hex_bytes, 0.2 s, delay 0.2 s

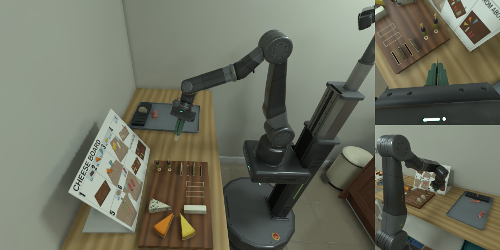R -34 642 729, -27 86 -43, -86 -1 52, 3. Base. Camera 782, 1 63 77, 100 -2 0

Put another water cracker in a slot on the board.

8E85DD8B88F87ED673F28800800800
